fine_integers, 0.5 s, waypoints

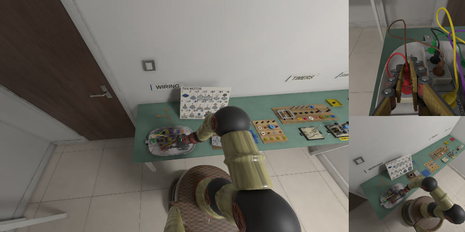R 345 246 75, -5 86 -51, 100 7 1, 11. Base. Camera 46 190 933, 56 -2 -83, -3 -100 0
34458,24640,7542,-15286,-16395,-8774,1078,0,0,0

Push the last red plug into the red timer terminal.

34422,24080,7145,-15302,-16389,-8764,843,-3,12,1
